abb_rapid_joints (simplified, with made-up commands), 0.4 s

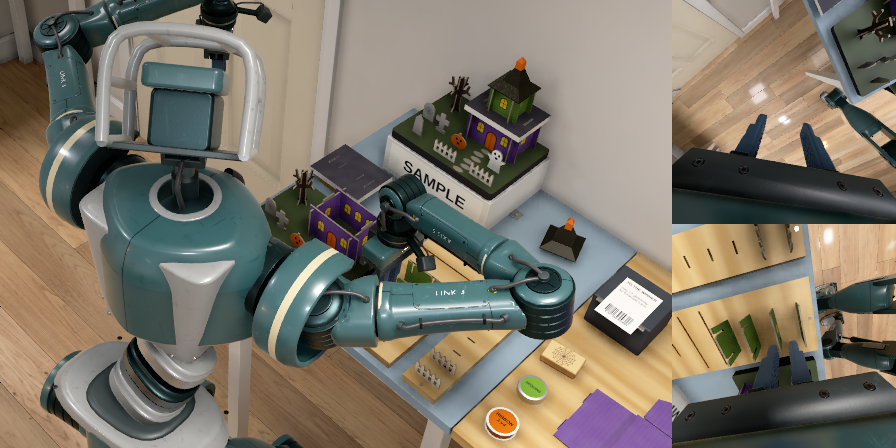R joints 112 58 -111 136 -83 80 -6, 312 -199 95, 0 1 -100, -99 15 0, 16. L joints 96 57 -77 94 95 -108 -16, 470 314 198, 0 -1 -100, -82 -57 1, 48. Torso joints 329. Base. Camera -681 -666 1320, 61 36 -71, 58 -81 9
T_ROB_R: MoveAbsJ [112.0,58.2,-110.7,136.3,-83.2,80.1,-6.0], v10, fine, tool0;
T_ROB_R: g_MoveTo 15.7;
T_ROB_L: MoveAbsJ [95.7,56.6,-76.5,93.9,95.2,-107.9,-16.4], v10, fine, tool0;
T_ROB_L: g_MoveTo 47.7;
Set_torso [328.8];
Set_base [0.0,0.0,0.0];

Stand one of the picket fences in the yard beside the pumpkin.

T_ROB_R: MoveAbsJ [111.4,82.1,-113.4,140.0,-89.6,86.2,-24.1], v300, fine, tool0;
T_ROB_L: MoveAbsJ [95.7,56.6,-76.5,94.0,95.1,-107.9,-16.4], v10, fine, tool0;
Set_base [-0.1,0.1,0.0];
